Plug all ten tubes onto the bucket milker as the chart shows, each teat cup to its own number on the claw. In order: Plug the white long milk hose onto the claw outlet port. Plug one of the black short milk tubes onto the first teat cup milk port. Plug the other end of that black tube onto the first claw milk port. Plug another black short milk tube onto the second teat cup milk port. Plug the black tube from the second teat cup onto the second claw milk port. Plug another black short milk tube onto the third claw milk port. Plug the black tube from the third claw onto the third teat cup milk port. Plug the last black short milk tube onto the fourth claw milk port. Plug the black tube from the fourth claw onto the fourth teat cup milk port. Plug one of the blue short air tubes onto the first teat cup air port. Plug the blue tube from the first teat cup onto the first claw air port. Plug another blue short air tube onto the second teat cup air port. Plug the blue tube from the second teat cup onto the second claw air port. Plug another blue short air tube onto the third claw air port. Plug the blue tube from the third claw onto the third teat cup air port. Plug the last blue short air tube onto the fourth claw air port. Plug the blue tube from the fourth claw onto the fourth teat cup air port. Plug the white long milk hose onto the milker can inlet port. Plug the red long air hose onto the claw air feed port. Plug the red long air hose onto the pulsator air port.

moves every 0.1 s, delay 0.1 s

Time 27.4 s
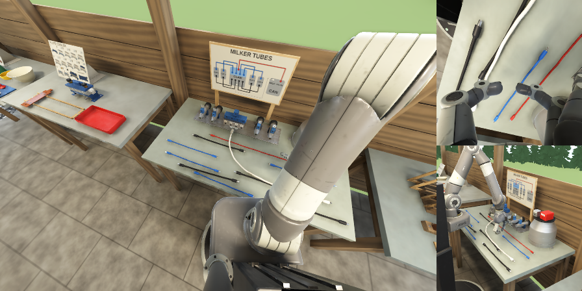C556 R600686323501599510491490599024t500475658i530624657m500523660r470624657e554532298 E502556

R549500456499515500500
R549502456498515500500
R548506457498514500500
R547511458499512499500e538518504
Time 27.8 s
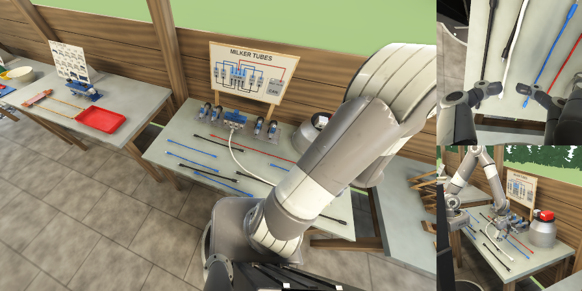C556 R624687301502600508517492598024t500475658i530624657m500523660r470624657e568535298 E502556

R545517460499509499500
R541523463499507498500
R537526467499506497500
R532526470499504497500
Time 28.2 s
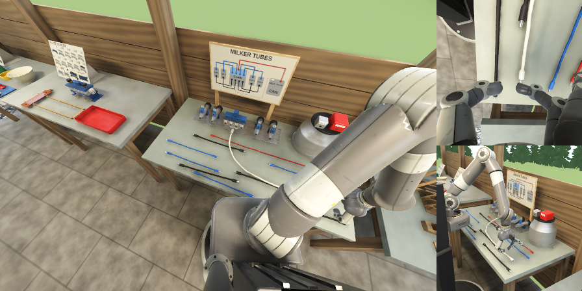C556 R644694283503600506531493595024t500475658i530624657m500523660r470624657e586545298 E502556

R526522477499502497500
R519516484500502497500
R511509490
R504504496
